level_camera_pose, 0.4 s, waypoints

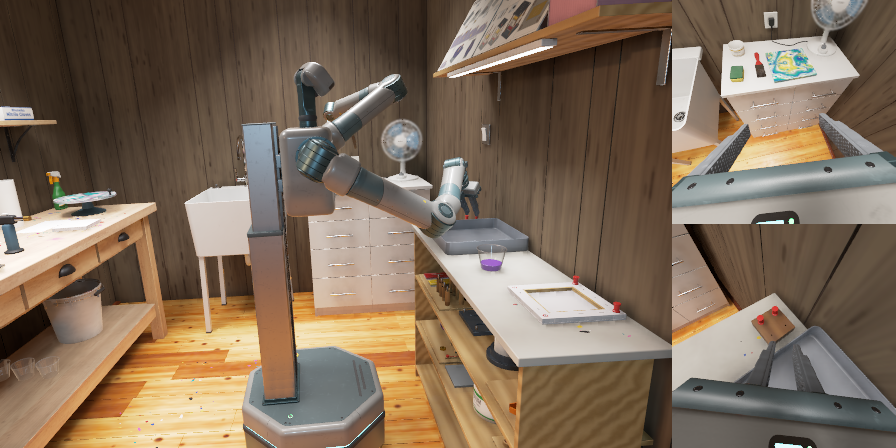R 550 418 1711, 42 80 44, 73 0 -69, 32. L 23 161 2220, 17 72 67, 98 -14 -10, 128. Base. Camera 1303, -1 25 97, 100 5 0
R638604678542580544573500431032 L506540805517572567598486490128 B500500500

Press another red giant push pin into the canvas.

R635604697537580547579500439032
